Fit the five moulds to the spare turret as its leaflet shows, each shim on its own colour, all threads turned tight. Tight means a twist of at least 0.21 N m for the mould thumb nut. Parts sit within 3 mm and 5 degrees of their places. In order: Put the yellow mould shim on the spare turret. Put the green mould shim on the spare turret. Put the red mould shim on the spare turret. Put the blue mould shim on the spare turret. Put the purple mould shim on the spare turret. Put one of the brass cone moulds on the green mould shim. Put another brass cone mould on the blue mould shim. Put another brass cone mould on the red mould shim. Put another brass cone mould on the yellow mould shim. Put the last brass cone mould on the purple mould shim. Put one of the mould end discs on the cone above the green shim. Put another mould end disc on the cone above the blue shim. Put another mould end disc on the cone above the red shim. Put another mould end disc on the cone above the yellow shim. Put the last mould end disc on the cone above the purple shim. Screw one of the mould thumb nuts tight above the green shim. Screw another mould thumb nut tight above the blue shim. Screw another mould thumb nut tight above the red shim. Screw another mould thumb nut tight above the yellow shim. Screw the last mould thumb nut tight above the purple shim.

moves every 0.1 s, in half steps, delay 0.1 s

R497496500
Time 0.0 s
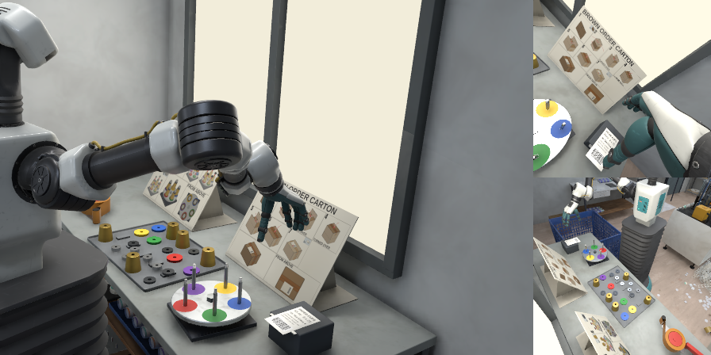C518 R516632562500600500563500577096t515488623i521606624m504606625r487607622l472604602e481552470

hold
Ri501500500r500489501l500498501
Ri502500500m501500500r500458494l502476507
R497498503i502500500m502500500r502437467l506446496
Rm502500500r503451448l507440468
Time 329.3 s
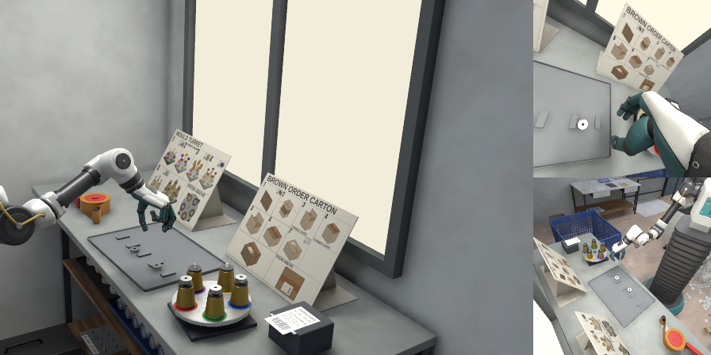C518 R432662628499600501597501526038t515520625i524574625m506574625r490540566l478539560e360640567

B518471551
B515475543
B509485526
hold
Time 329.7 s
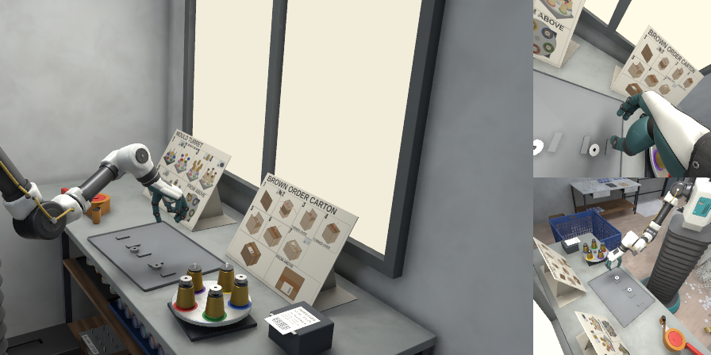C518 R438663646498600500593502537038t515520625i524574625m506574625r490540566l478539560e370640575

hold
hold
hold
hold
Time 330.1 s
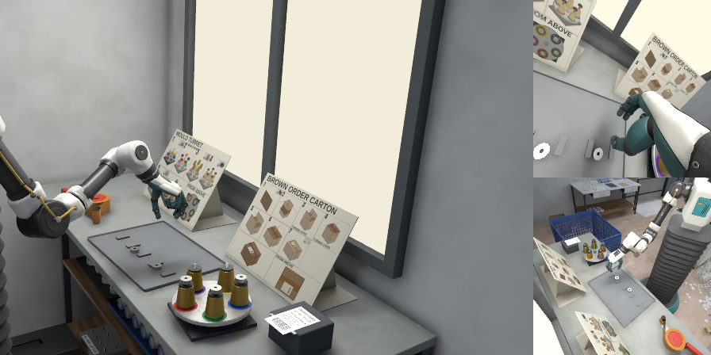C518 R436662649499600500592501539038t515520625i524574625m506574625r490540566l478539560e371640577

hold
hold
hold
hold
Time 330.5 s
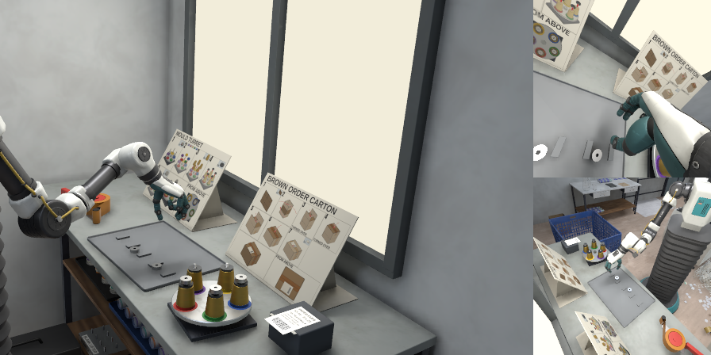C518 R438663649498600500592501539038t515520625i524574625m506574625r490540566l478539560e372640576

hold
hold
R465500515500486500500t500499500
R431504532500472500500
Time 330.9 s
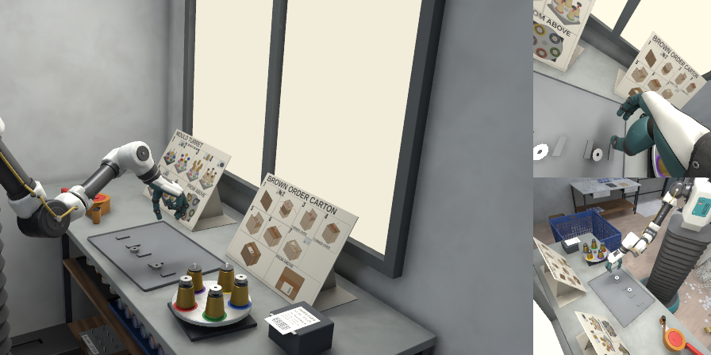C518 R437662649499600500592501539038t515520625i524574625m506574625r490540566l478539560e371640577

R406514545501462499500
R406524545501460499500
R411542539499458499500
R423556535500458500500
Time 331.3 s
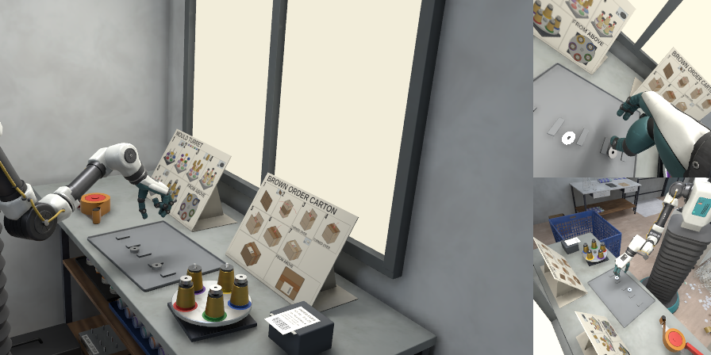C518 R420666657499600500579501561039t515520625i524574625m506574625r490540566l478539560e357644580

R438574527500458500500
R456586519501460499500
R471590511501462499500
R482582505503468500500
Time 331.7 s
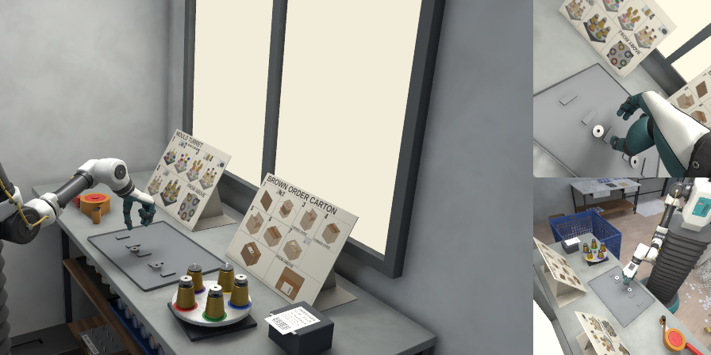C518 R409682662500600499559500581039t515520625i524574625m506574625r490540566l478539560e351646577

R492550503501480501500
R497520500500492500500
hold
hold
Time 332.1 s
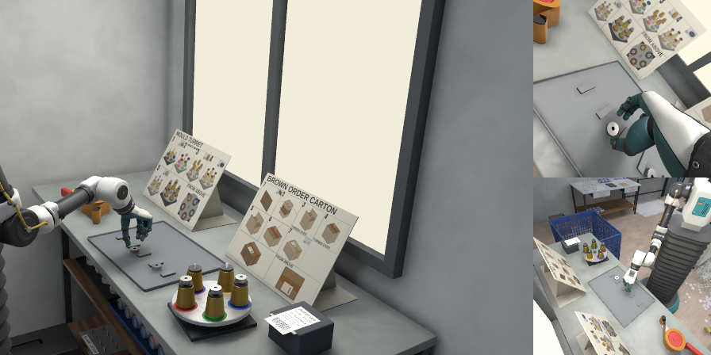C518 R408691663500600500549500587039t515520625i524574625m506574625r490540566l478539560e352646576

hold
hold
hold
R499498501
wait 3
R499508499
R499518499
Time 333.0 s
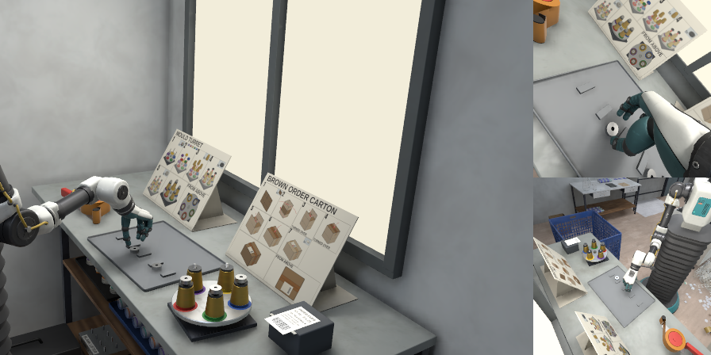C518 R408691663500600500549500587039t515520625i524574625m506574625r490540566l478539560e352646576

R499522499
R499518499
R497514500
R497512500
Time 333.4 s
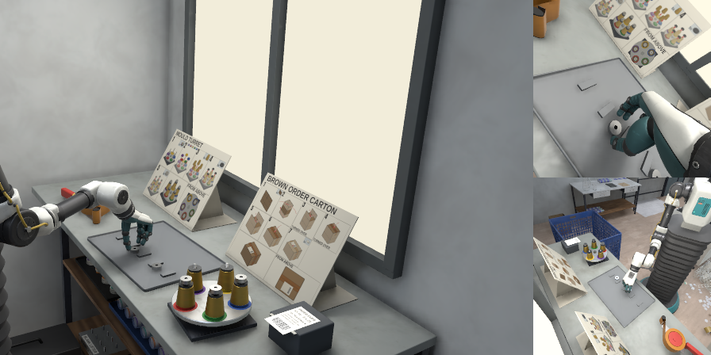C518 R408696663500600500549500587039t515520625i524574625m506574625r490540566l478539560e352646576

R497508500
R499508499
R499506499
R499506499
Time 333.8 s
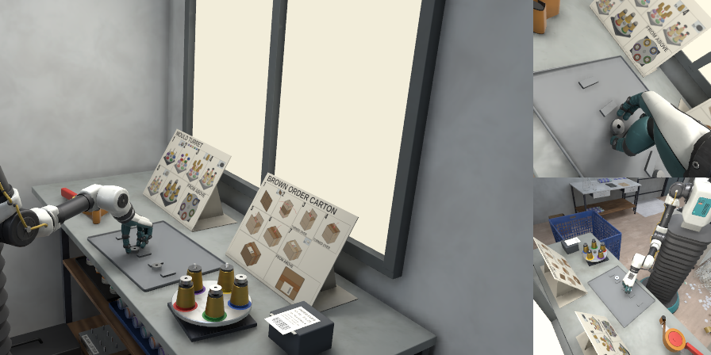C518 R408698663500600500549500587039t515520625i524574625m506574625r490540566l478539560e352646576

hold
hold
hold
Rt500506500i500496500m500495500
hold
